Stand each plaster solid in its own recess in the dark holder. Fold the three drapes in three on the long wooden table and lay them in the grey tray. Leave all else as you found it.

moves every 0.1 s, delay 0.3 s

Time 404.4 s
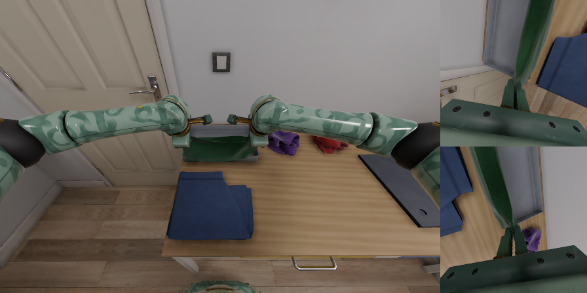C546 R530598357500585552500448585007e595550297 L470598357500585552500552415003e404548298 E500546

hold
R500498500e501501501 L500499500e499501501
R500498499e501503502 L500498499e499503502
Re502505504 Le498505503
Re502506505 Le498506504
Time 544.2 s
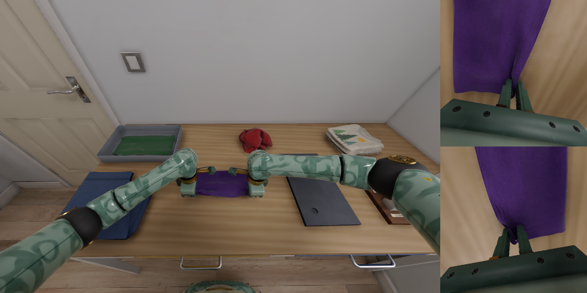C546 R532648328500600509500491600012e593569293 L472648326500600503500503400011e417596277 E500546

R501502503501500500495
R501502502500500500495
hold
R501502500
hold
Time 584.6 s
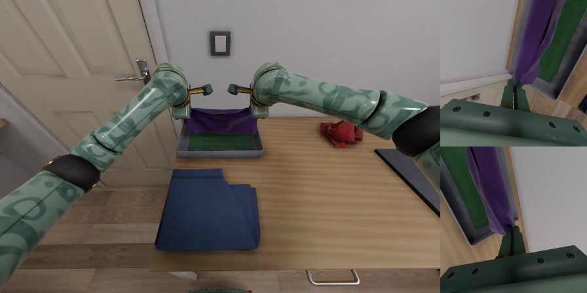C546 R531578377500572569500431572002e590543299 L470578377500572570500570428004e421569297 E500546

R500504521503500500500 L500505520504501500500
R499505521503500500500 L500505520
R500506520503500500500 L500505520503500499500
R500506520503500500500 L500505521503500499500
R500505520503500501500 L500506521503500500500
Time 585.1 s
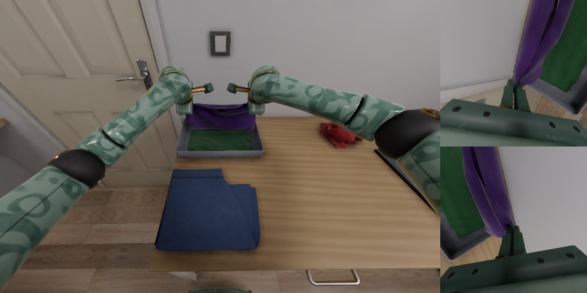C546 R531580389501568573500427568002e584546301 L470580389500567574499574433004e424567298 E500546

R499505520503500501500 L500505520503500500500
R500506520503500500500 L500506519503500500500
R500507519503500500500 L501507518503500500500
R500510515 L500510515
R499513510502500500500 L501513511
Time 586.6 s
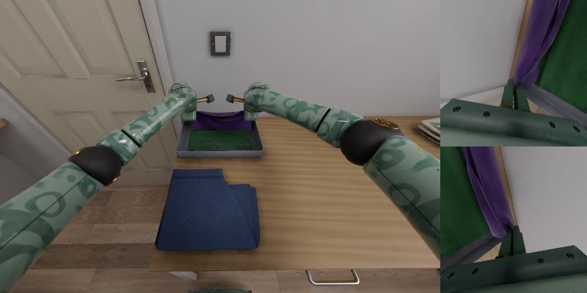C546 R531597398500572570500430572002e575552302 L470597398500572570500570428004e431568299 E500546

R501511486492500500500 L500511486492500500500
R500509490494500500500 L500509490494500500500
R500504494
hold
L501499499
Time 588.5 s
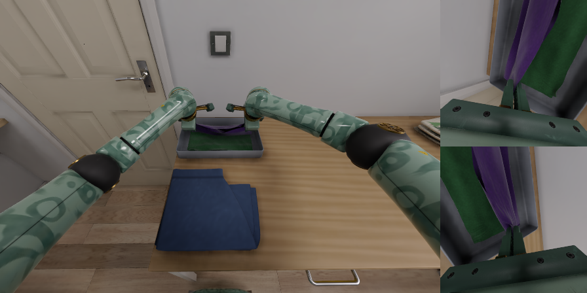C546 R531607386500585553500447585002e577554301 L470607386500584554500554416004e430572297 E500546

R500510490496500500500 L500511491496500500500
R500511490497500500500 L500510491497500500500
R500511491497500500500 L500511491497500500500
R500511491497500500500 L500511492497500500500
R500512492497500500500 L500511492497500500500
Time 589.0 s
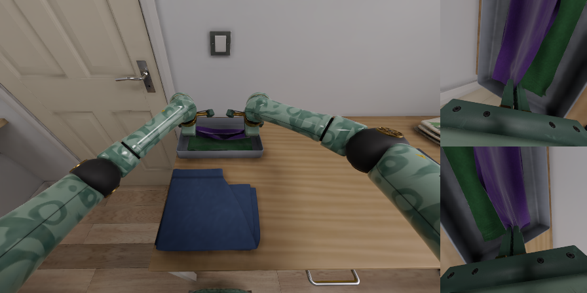C546 R531613381500588548500452588002e578556301 L470613382500588548500548412004e430574296 E500546

R501512492497500500500 L500511492497500500500
R500511492 L500511492
R500509493 L500509494
R500507495 L500506496
L500503498
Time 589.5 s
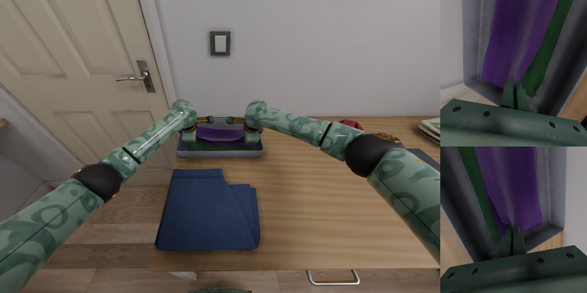C546 R531619377500590544500456590002e579559300 L470619378500590544500544410004e429577294 E500546

hold
L499500499
hold
hold
hold
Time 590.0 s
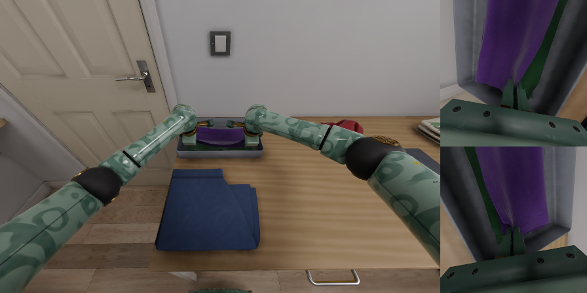C546 R531621376500590543500457590002e579560299 L470621377500590544500544410004e429578293 E500546

hold
L500499497
R500499500 L500499494
R500500501 L500500493499501500500
L501500494
R500501500 L501500496
R500500499499500500510 L500500496500500501507
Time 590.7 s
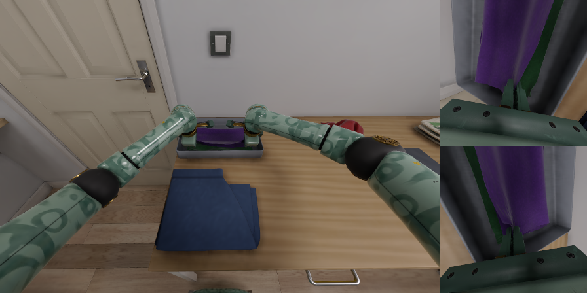C546 R531621376500590544500456590002e579560299 L470621375500590543500543410004e428579293 E500546

R500500497498500500509 L499500496499500501500
R500498496496500500509 L500499496496500500510
R500498495493500500500 L500498496493500500500
R500498494490500499517 L500498495490500500509
R500500494488500499500 L500499494488499500500
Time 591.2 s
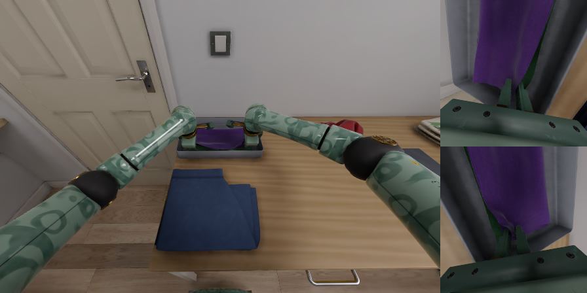C546 R531621376500591541500459591013e578560300 L470621373500591541499541409021e428579293 E500546

R501499494488501500504 L500499494488499500504
R500497495490501500500 L501496495490500500500
R500493496493500500500 L500493496493500500500
R500488498 L500488498
R501483499 L499484499
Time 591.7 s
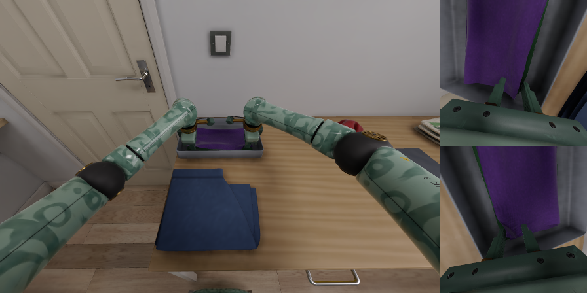C546 R531621373500597522500478597034e572558301 L470621370500597522500522403034e433574296 E500546

R500477498502500500500 L500477498502500500500
R500472496505500500500e517485500 L500472496504500500500
R500470490507500500500 L500469490507500500500
R500470485507500500500 L500470485508500500500
R500475484507500500500 L500475484508500500500
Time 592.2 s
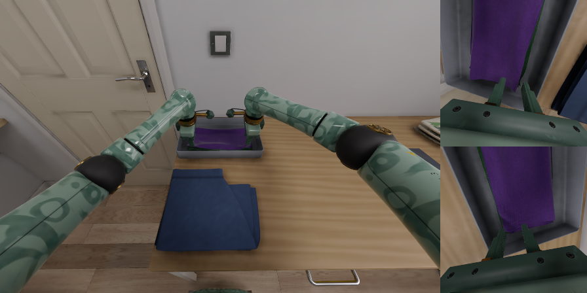C546 R531611372500597523500477597034e575553302 L470611369500597522500522403034e432572297 E500546

R500480488508500500500 L500480488507500500500
R500487492506500500500 L500487492505500500500
R500491495503500500500 L501492495503500500500
R500496497501500500500 L500496497
R500498499
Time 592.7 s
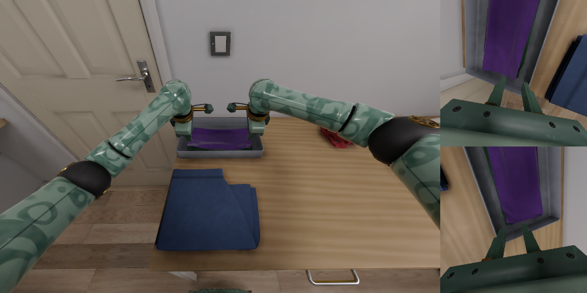C546 R531599366500593536500464593034e586548300 L470599364500594535500535406034e424574295 E500546

hold
hold
hold
B500496500
B500488500
B500479500
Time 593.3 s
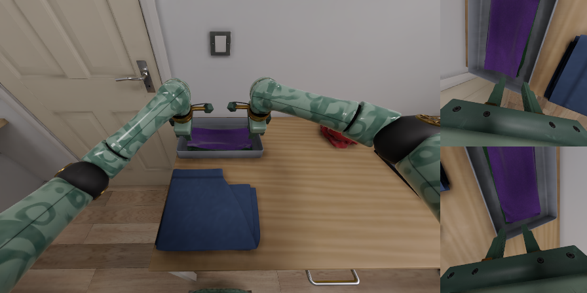C546 R531598365500593537500463593034e587547300 L470598363500593536500536407034e423574295 E500546

B500471500
B499464500
B499457500
B499451500
B500445499
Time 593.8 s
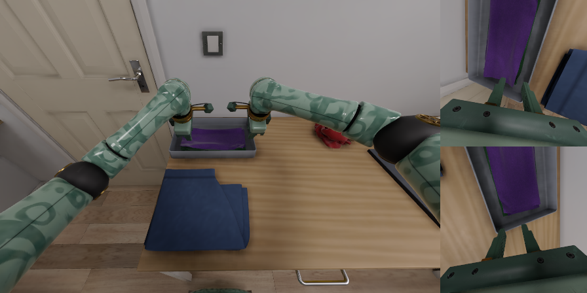C546 R531598365501593537500463593034e587547299 L470598363500593536500536407034e424574295 E500546

B500440499
B499437500
B499435500
L500499499501500500500 B499433500
B500433500
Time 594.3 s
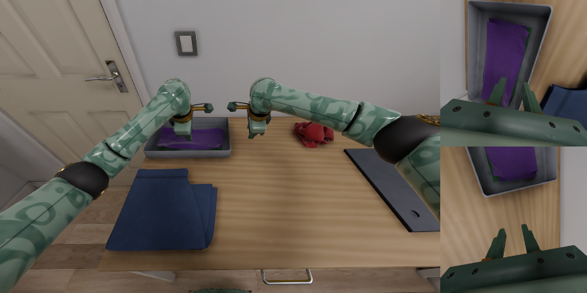C546 R531598365500593537500463593034e587547299 L470598363500593536500536407034e423574294 E500546

B499434500
B499437499
B499440499
B500444500
B500449500
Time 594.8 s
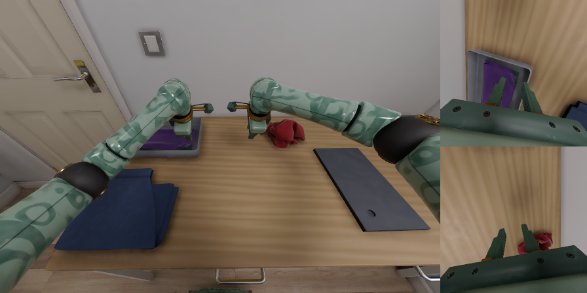C546 R531598365500593537500463593034e587547299 L470598363500593537500537407034e423574294 E500546

B500455500
B499462500
B499470500
B500478500
B500487500
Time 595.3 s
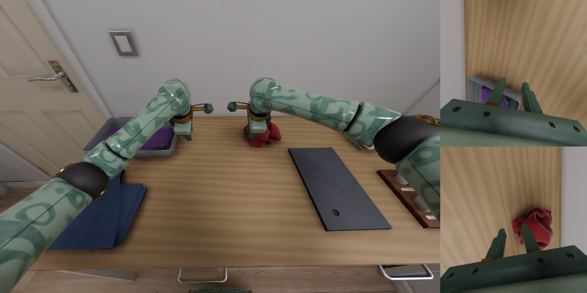C546 R531598365500593537500463593034e586547300 L470598363500593537500537407034e423574295 E500546

hold
hold
hold
hold
hold
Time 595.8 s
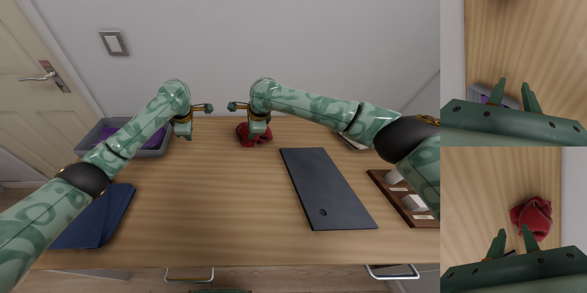C546 R531598365500593537500463593034e587548300 L470598363500593537500537407034e423574295 E500546

hold
hold
R503499505500500500510
R506500512501500500527
R509500519
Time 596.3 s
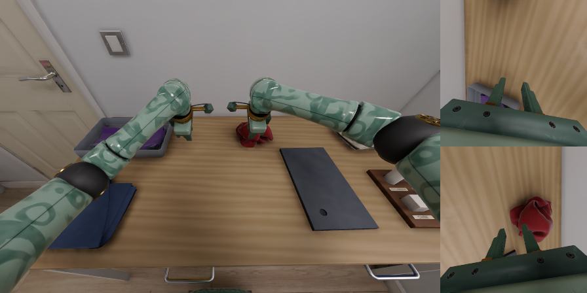C546 R531598365500593537500463593034e587547300 L470598363500593537500537407034e423574295 E500546

R511500524501500500517
R513499527
R512500527502500500512
R511504526
R509508524
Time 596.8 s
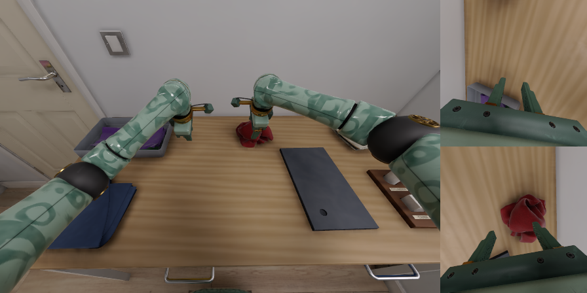C546 R536599375500593537500463593078e583548301 L470598363500593537500537407034e423574295 E500546

R507514521
R504519518501499500500
R502520514
R501517511
R501514508
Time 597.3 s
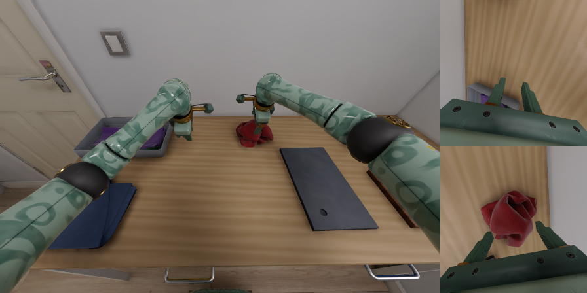C546 R540605387500592538499462592090e574551303 L470598363500593537500537407034e423574295 E500546

R501510507
hold
hold
hold
R500499499501500500480
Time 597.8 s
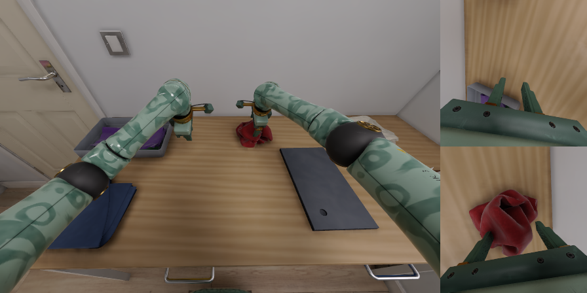C546 R541611392500592538499462592090e566554303 L470598363500593537500537407034e423574294 E500546

hold
hold
hold
R500500500500501500490
R500500500500501500490
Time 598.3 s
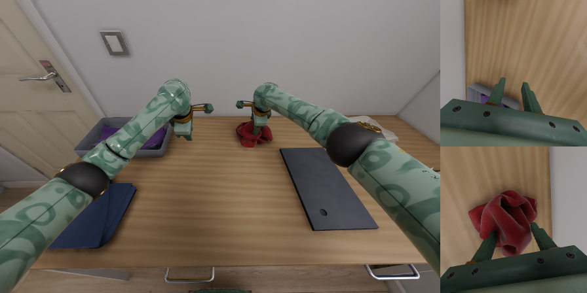C546 R541611392500592539499461592070e567554303 L470598363500593537500537407034e423574295 E500546

R500499499500500500490
R500499499500500500490
R500499499500500500493
hold
hold
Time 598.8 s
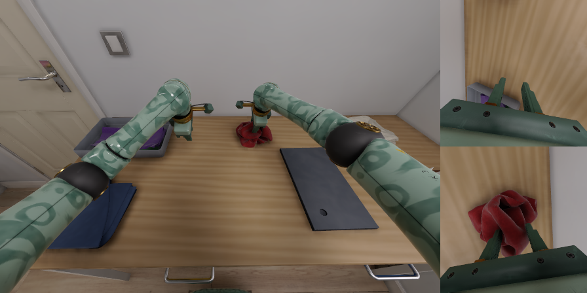C546 R541611392500592539500461592050e567554303 L470598363500593537500537407034e423574295 E500546

hold
R501499500500500500490
R500499500500500500490
R500499500500500500490
R500499499500500500490
R500499499500500500490
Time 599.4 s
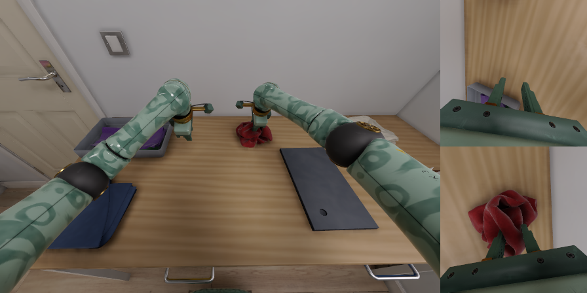C546 R541611392500592539500461592033e567554303 L470598363500593537500537407034e423574295 E500546

hold
hold
hold
R500500499500500500491
R500500499500500500491
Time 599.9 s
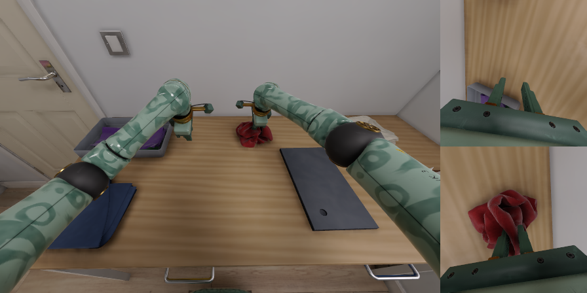C546 R541611392500592539500461592018e567554303 L470598363500593537500537407034e423574295 E500546

R500499500500500500495
R500499500
hold
hold
hold
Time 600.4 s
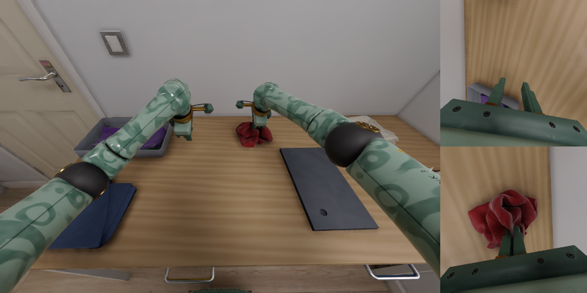C546 R541611392500592539500461592003e566554303 L470598363500593537500537407034e423574295 E500546

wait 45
R499492497 L499499497500501498500
R497484495501499501500 L497498494500502495503
R496475494502499502500 L495498490499503492500
R495469492502499503500 L494498488499503491500
R494466491502499503500e520485499 L493497488499503490500
R494466491502498503500 L493497488499504489500
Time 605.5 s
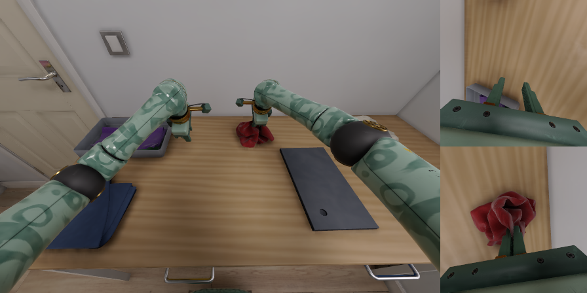C546 R540606390499592540499460592003e571552303 L469598361507593536500536407037e419576293 E500546

R493466491502498503500 L493497487499504489500
R493466491502499503500 L493497487499504489500
R493467489502499502500 L493497487498504490500
R493468487502499502500 L494497487498504490500
R492471485501498503500 L494497487499504489500
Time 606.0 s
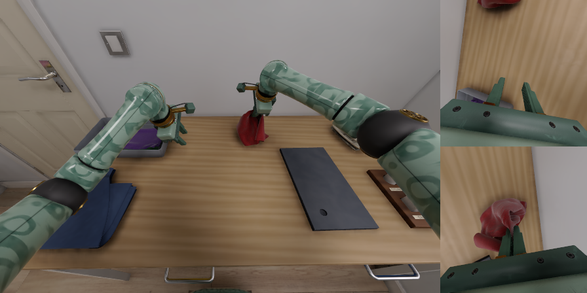C546 R536588386493590544500456590003e580545302 L466597355527590534501535406037e410580286 E500546

R490473483501498504500 L494497487499504489503
R489475479500498504500 L494497487499504489500
R488476477500498504500 L494498487499504489500
R488478475500498504500 L495498487499504490500e492510485
R487479474500498503500 L496498487498504490500
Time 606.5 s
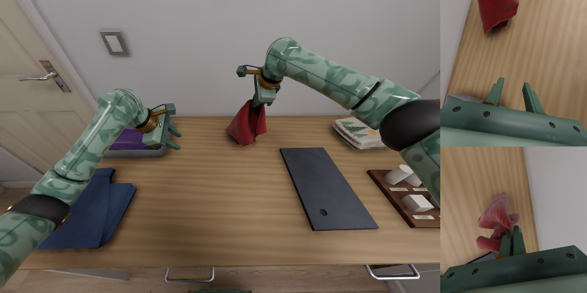C546 R532573378487588546499453588003e587539300 L462595348546584529501533406040e402584279 E500546

R487479474500498503500 L497498486498503489500
R487479474500498504500 L497498486499503489500
R487479474500498504500 L497498486499503489500
R487479473499498504500e506486496 L498499486498504489500
R488479474499498504500e505484496 L499499486498504489500
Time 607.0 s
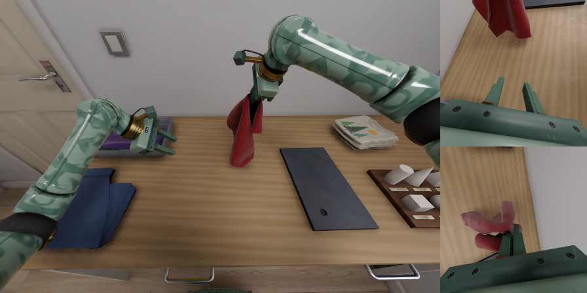C546 R525562365480586546499452588003e592534298 L460594341563574525501531405040e397588270 E500546

R487479474500498504500 L499499485499503489500
R487479474500498504500 L499499485499503489500
R487478474500498504500 L499499486498503490500
R487478474500498504500 L499499486498503490500
R487479474500498503500 L499499485499504489500e502510485
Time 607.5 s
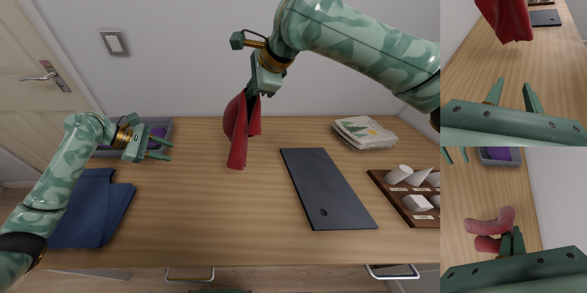C546 R518551351472584546500452588003e595527296 L459594334578560519501529404040e395593262 E500546

R487479473500497503500 L498499485499504489500
R488479474500497504500 L499499486499503489500
R490481477500498504500 L499499488499503490500
R491484481 L499499489499503492500
R492488485499499502500 L499499492499502494500
